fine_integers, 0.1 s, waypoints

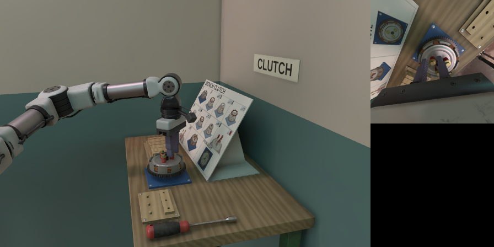R 785 46 91, 0 0 -100, -89 -46 0, 25. Base. Camera 345 -682 464, 53 79 -31, 82 -57 -2
78512,4612,9094,-26812,16356,8,2482,0,0,0

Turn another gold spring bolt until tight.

76110,7474,10494,-29320,11230,13,2482,19,-11,-6
